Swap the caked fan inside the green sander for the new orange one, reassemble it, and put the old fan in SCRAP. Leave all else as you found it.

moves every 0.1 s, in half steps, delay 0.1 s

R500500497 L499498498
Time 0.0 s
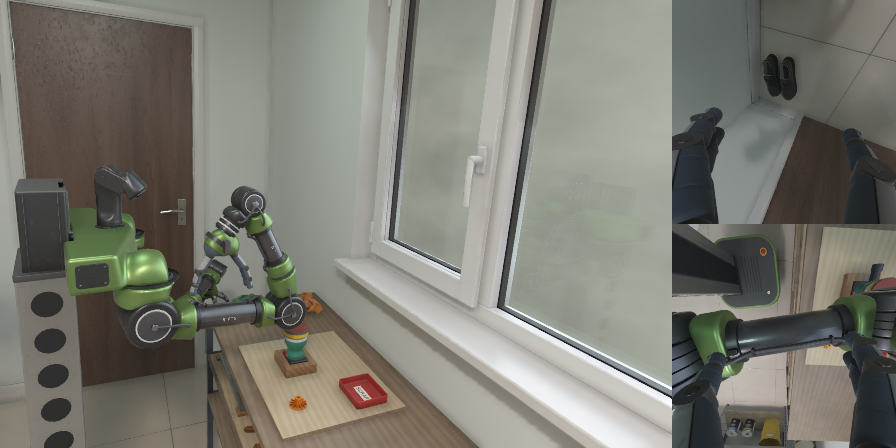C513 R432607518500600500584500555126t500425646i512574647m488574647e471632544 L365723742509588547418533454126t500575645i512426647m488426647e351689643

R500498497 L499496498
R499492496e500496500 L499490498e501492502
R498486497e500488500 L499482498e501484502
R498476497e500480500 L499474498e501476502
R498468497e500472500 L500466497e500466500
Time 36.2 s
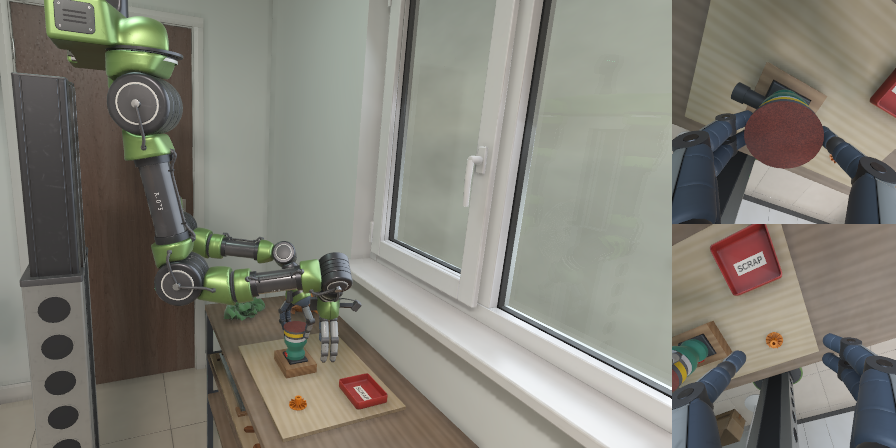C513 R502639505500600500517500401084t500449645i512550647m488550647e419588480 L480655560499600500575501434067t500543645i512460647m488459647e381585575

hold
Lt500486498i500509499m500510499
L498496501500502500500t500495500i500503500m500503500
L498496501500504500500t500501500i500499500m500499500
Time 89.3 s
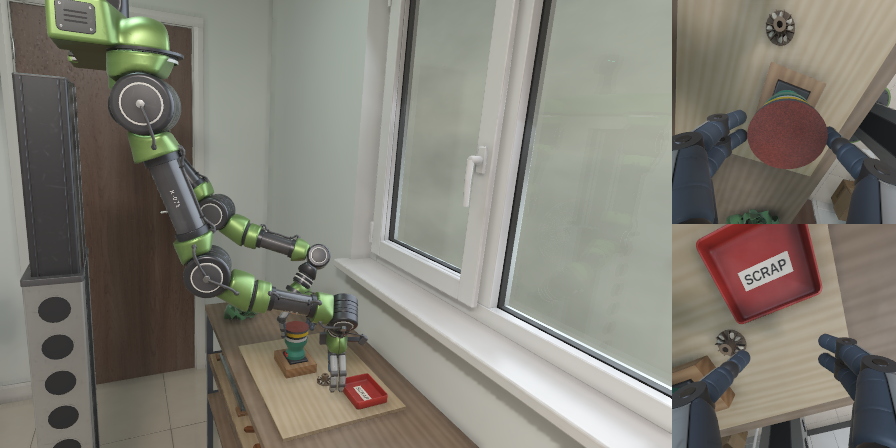C513 R510669518500600500517500401075t500454645i512545647m488546647e432585484 L480656560501600501424501435081t500550645i512452646m488452646e412569574

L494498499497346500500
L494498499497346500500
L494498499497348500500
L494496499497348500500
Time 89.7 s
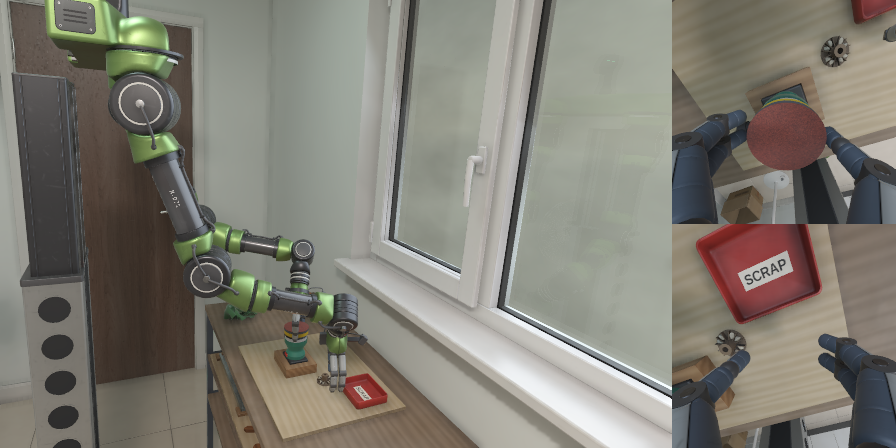C513 R510669518500600500517500401075t500454645i512545647m488546647e432585484 L480656560500600502497502400081t500550645i512452646m488452646e396579577

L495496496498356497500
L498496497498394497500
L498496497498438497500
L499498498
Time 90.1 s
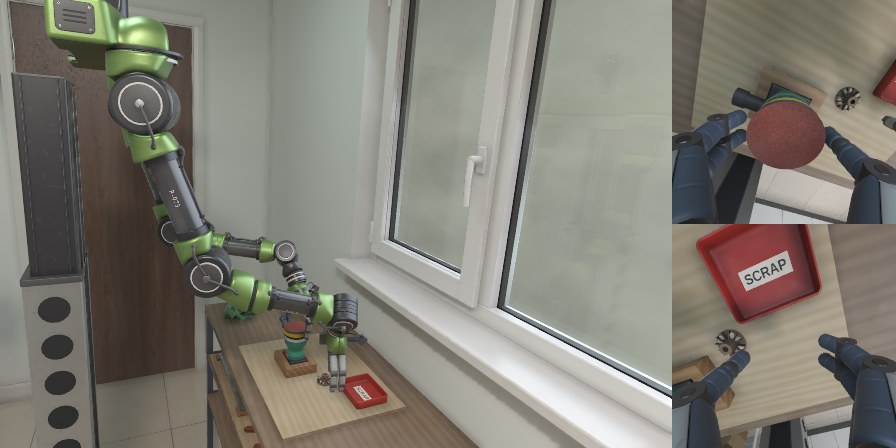C513 R510669518500600500517500401075t500454645i512545647m488546647e432585484 L480655560499600500571501429081t500550645i512452646m488452646e383585576

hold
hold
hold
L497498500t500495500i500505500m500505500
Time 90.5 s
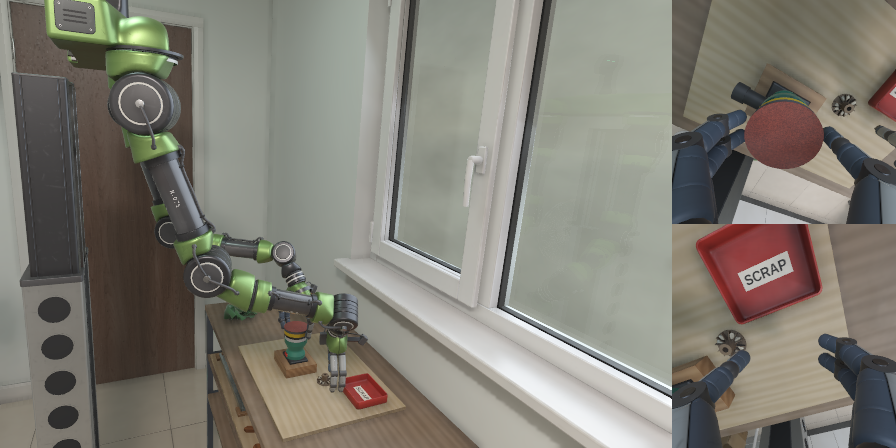C513 R510669518500600500517500401075t500454645i512545647m488546647e432585484 L480655560500600500576500435081t500550645i512452646m488452646e381585576

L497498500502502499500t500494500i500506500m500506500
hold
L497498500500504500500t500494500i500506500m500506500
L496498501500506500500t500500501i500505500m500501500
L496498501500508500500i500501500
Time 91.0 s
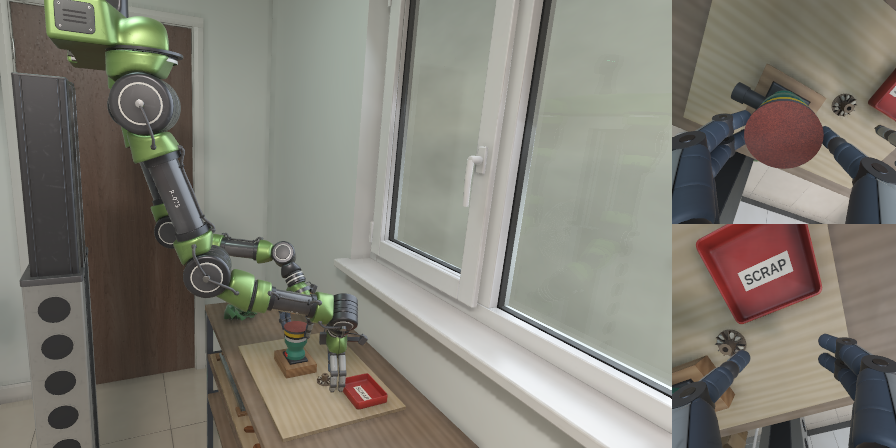C513 R510669518500600500517500401075t500454645i512545647m488546647e432585484 L480655560500600500575500434071t500545645i512457646m488457646e381585575

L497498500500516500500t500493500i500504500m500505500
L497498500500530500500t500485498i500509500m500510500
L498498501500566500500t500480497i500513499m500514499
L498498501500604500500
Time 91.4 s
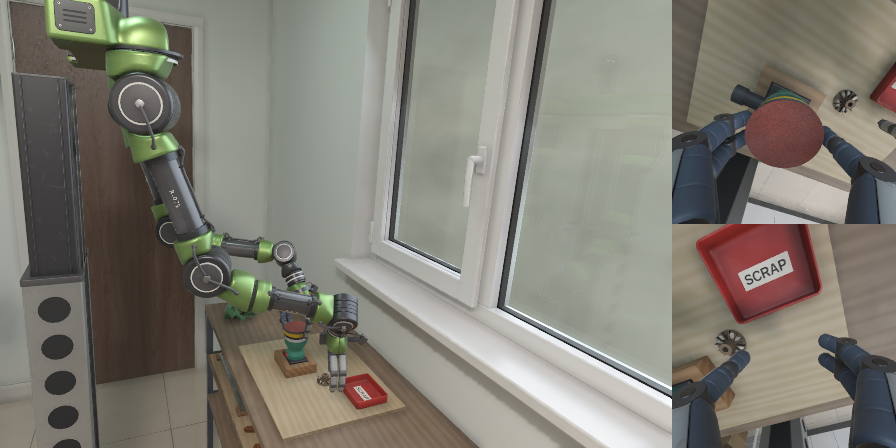C513 R510669518500600500517500401075t500454645i512545647m488546647e432585484 L480655560500600500569500428069t500544646i512459646m488458646e382585576

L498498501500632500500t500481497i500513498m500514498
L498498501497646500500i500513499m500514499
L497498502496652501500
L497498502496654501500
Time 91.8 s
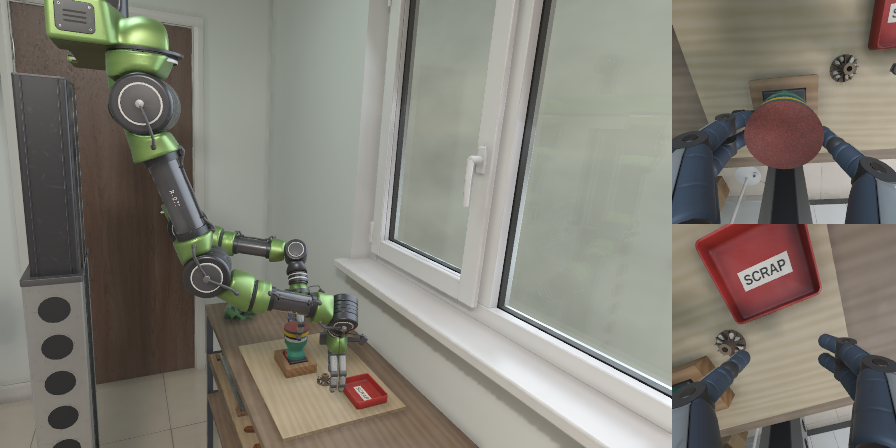C513 R510669518500600500517500401075t500454645i512545647m488546647e432585484 L480655560500600502516502401067t500543645i512459646m488459646e392581577

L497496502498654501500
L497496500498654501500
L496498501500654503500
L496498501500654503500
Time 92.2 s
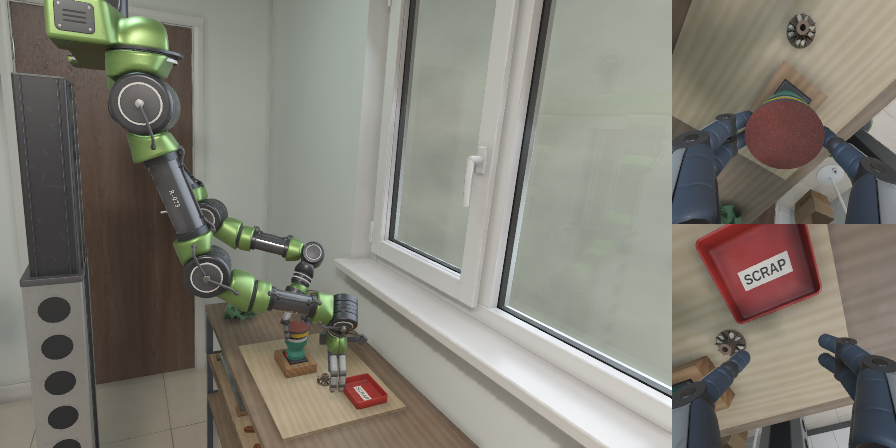C513 R510669518500600500517500401075t500454645i512545647m488546647e432585484 L480655560501600501438502422067t500544645i512460647m488459646e408572575

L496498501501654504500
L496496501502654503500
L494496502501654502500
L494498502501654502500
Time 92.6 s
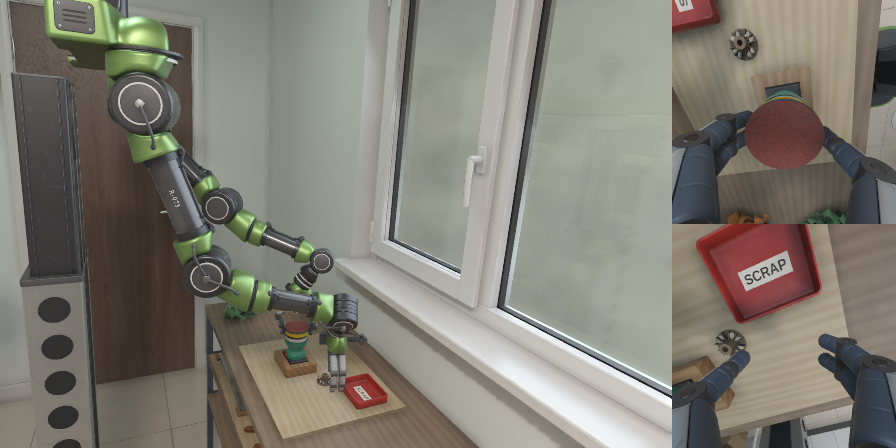C513 R510669518500600500517500401075t500454645i512545647m488546647e432585484 L480656560501600500400501493067t500543645i512460647m488459647e419562570

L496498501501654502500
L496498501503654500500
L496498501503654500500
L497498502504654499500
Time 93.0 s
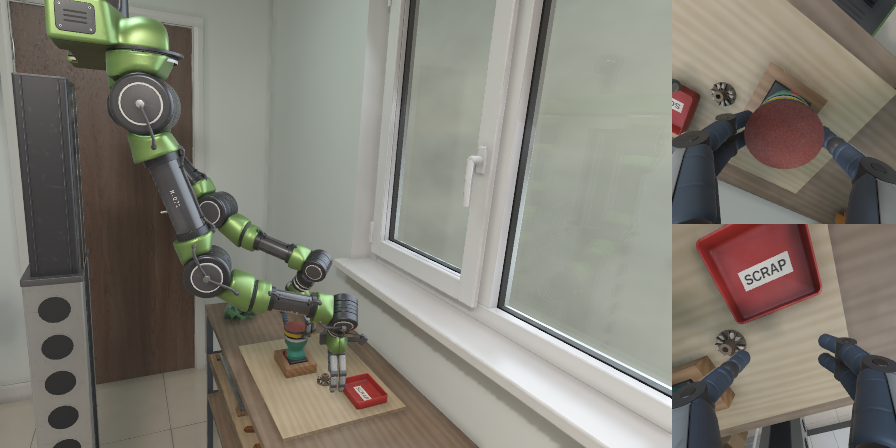C513 R510669518500600500517500401075t500454645i512545647m488546647e432585484 L480656560500600498427501569067t500543645i512460647m488459647e414567564

L497498502503654498500
L497498502503654498500
L497498502503656498500
L498498501503656498500
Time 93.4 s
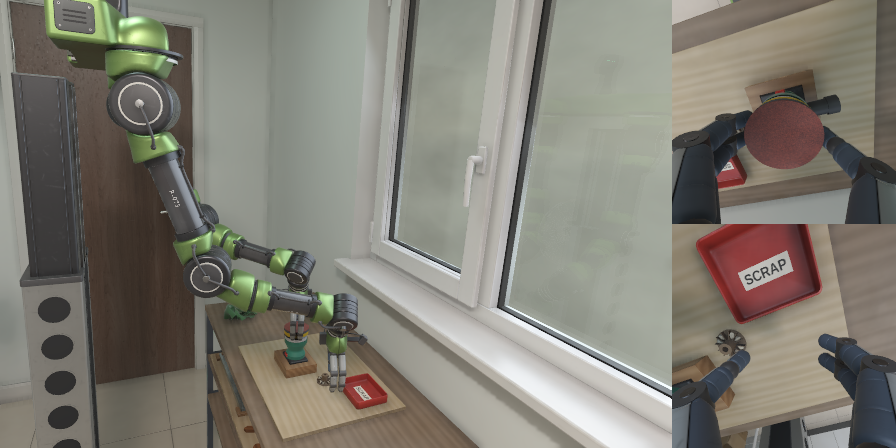C513 R510669518500600500517500401075t500454645i512545647m488546647e432585484 L480656560500600498491502600067t500543645i512460647m488459647e399577565

L498498501502656496500
L498498501502646496500
L498496501501608494500
hold
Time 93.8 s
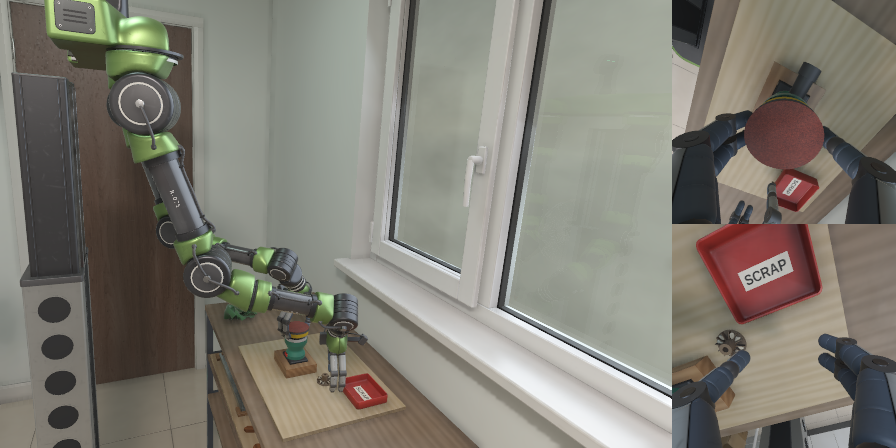C513 R510669518500600500517500401075t500454645i512545647m488546647e432585484 L480656560498600499568502573067t500543645i512460647m488459647e385584569

hold
L498496501500510497500
hold
hold
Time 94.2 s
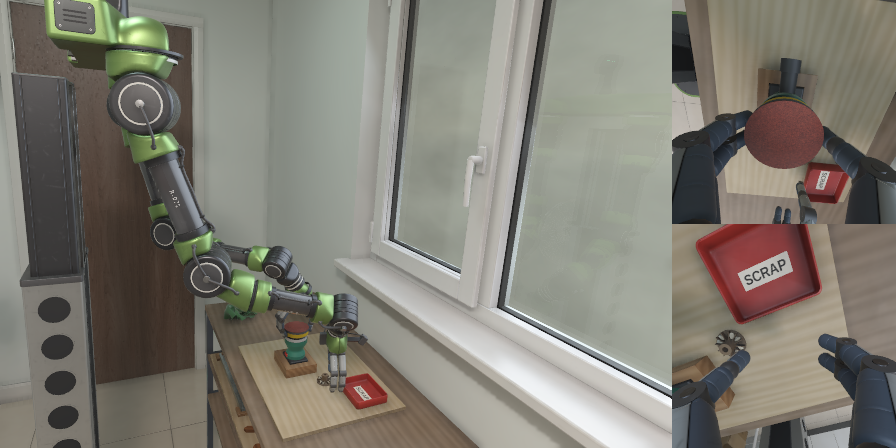C513 R510669518500600500517500401075t500454645i512545647m488546647e432585484 L480656560499600500590501544067t500543645i512459647m488459647e380585571

hold
Lt500486499i500510499m500511499
L498496501502498499500t500495500i500503500m500504500
L498496501502496499500t500501500i500499500m500499500
L498496501502492499500t500502500i500498500m500498500
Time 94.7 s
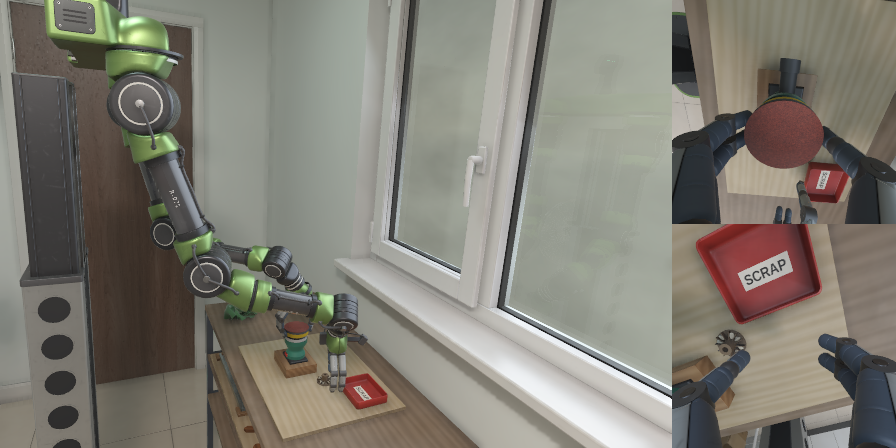C513 R510669518500600500517500401075t500454645i512545647m488546647e432585484 L480655560499600500590501544068t500544645i512459647m488458647e380585571

L498496501499484498500t500503500i500497500m500497500
L497498500499470498500t500504500i500496500m500496500
L497500500500434500500t500505500i500494500m500495500
L497500500500396500500t500503500i500496500
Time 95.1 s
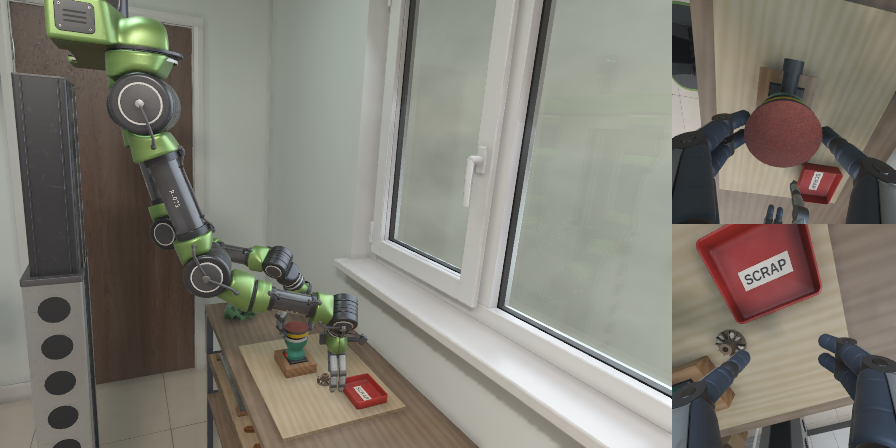C513 R510669518500600500517500401075t500454645i512545647m488546647e432585484 L480655560500600500585500553076t500547645i512455647m488454647e381585570

L500498500500368500500m500498500
L500496500502354499500
L501496502503348500500
L500496503503346500500
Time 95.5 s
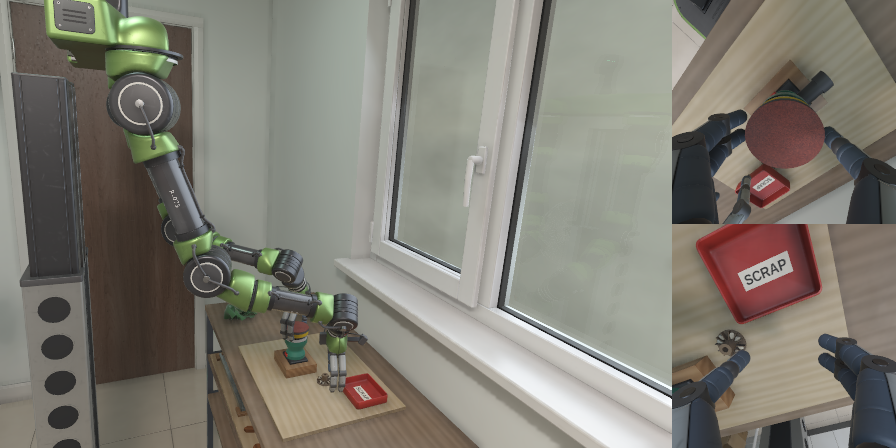C513 R510669518500600500517500401075t500454645i512545647m488546647e432585484 L480656560500600498541502591081t500549645i512452647m488452647e391581567

L498496504503346500500
L496496505503348500500
L495496504502348503500
L495496504501348502500
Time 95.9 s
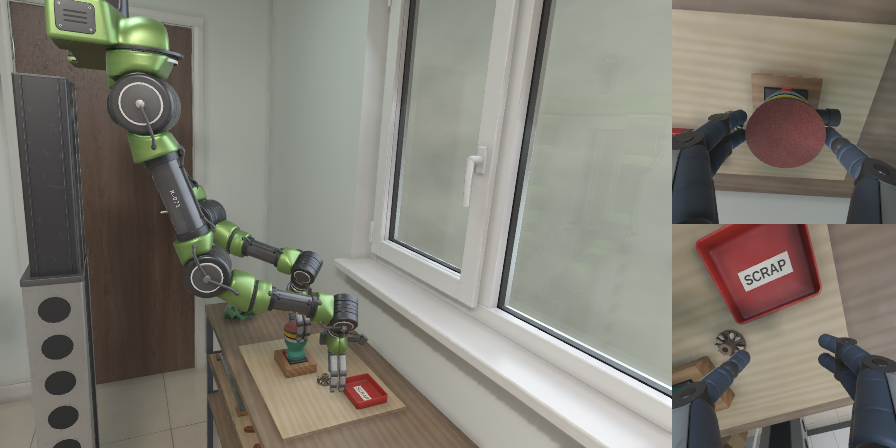C513 R510669518500600500517500401075t500454645i512545647m488546647e432585484 L480656560501600499451501587081t500549645i512452647m488452647e406572564

L495494504500348503500
L495494504500346503500
L495494504500346503500
L495496504500346503500
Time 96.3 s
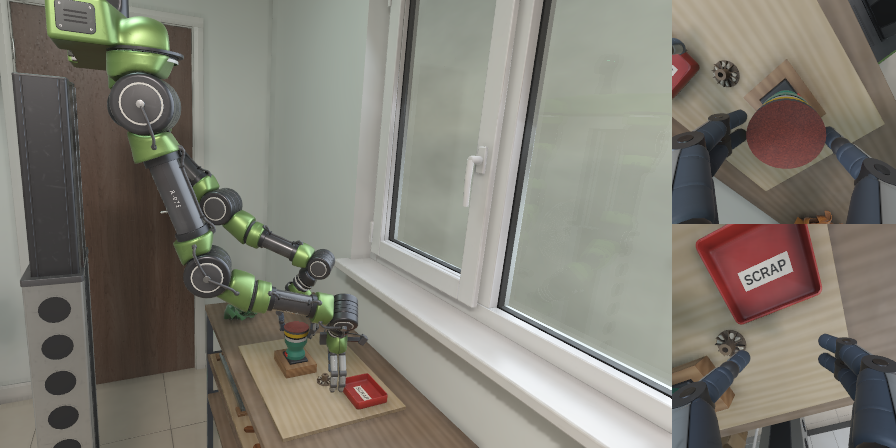C513 R510669518500600500517500401075t500454645i512545647m488546647e432585484 L480656560501600500406501533081t500549645i512452647m488452647e418563566

L495496504500348503500
L494496502498348501500
L493498500498348501500
L493498500498346501500
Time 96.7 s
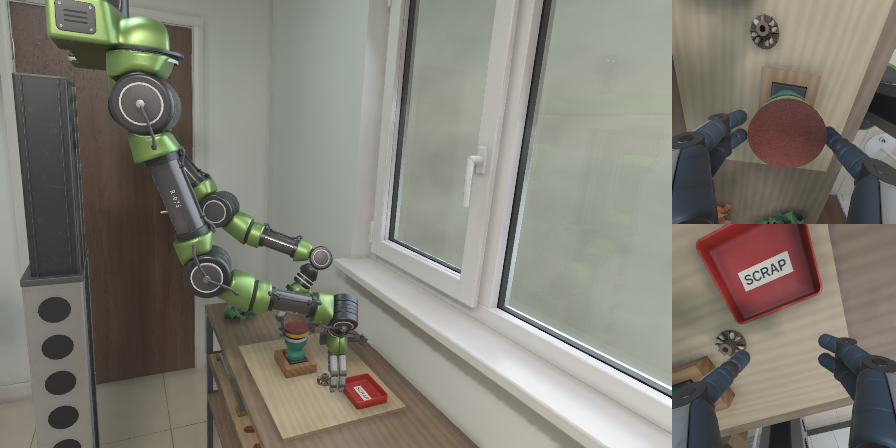C513 R510669518500600500517500401075t500454645i512545647m488546647e432585484 L480655560501600501417501444081t500549645i512452647m488452647e415566573

L493496500498346501500
L494496499497346500500
L494496499497346500500
L494498499497348500500
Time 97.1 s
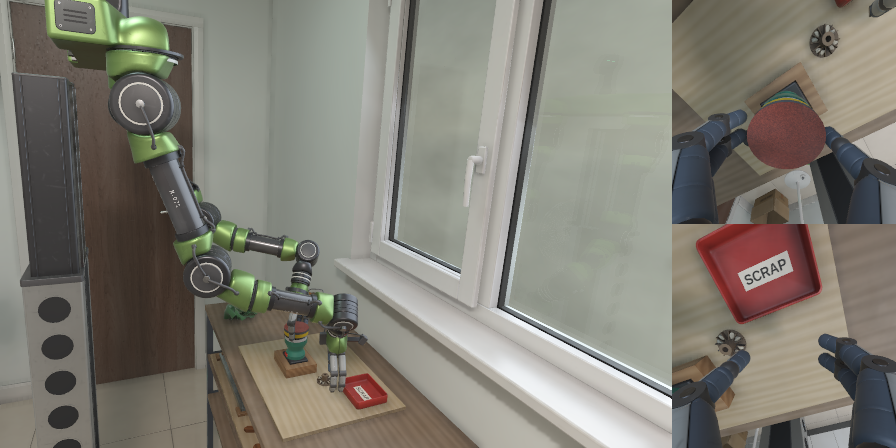C513 R510669518500600500517500401075t500454645i512545647m488546647e432585484 L480655560500600502486502401081t500549645i512452647m488452647e401577577

L494498499499348498500
L495498496498356497500
L498496497498394497500
L498496497496438495500
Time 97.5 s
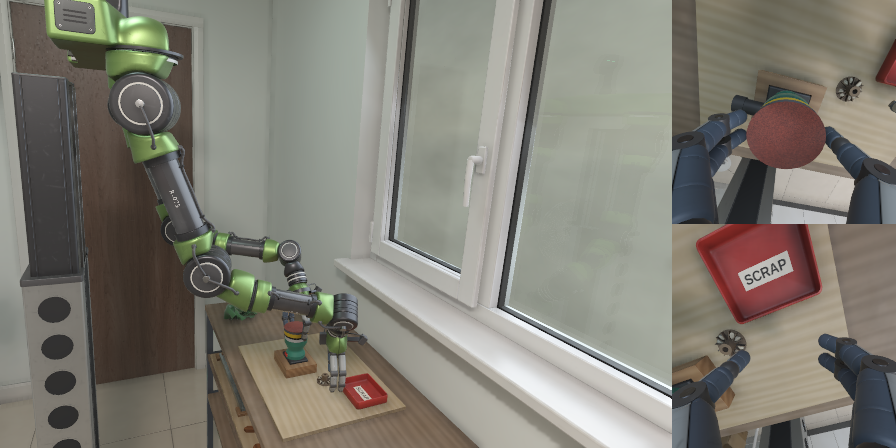C513 R510669518500600500517500401075t500454645i512545647m488546647e432585484 L480656560498600501562502422081t500549645i512452647m488452647e385584576

hold
hold
hold
hold
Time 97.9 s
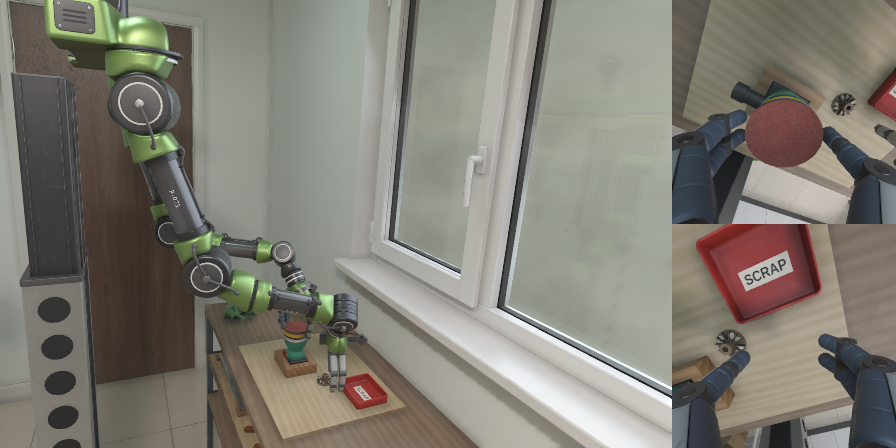C513 R510669518500600500517500401075t500454645i512545647m488546647e432585484 L480655560500600499575500434081t500549645i512452647m488452647e381585576

Lt500495500i500504500m500504500
L498500501501502502500t500494500m500505500
Li500504500
L498500501500504500500t500499500i500505500m500505500
L497500502500506500500i500505500m500505500
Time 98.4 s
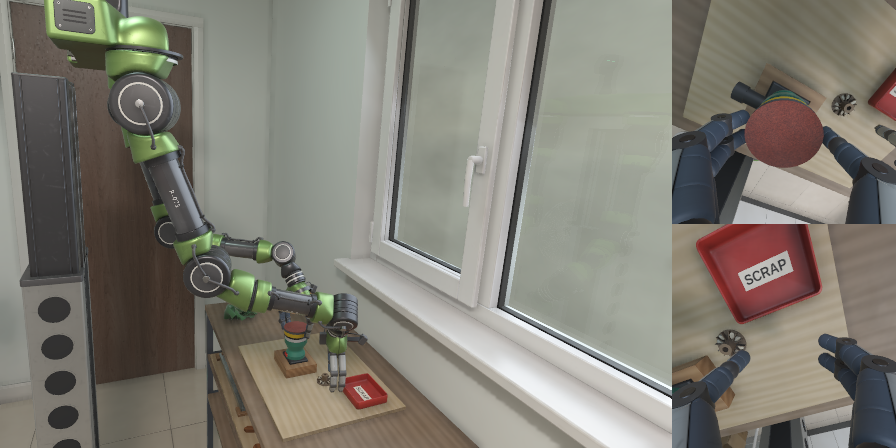C513 R510669518500600500517500401075t500454645i512545647m488546647e432585484 L480655560500600500575500434073t500545645i512455647m488456647e381585576

L497500502500508500500i500505500m500505500
L497498500500516500500i500505500m500499500
L497498500500530500500t500496500i500502500m500502500
L497498500500566500500t500489499i500506499m500507499
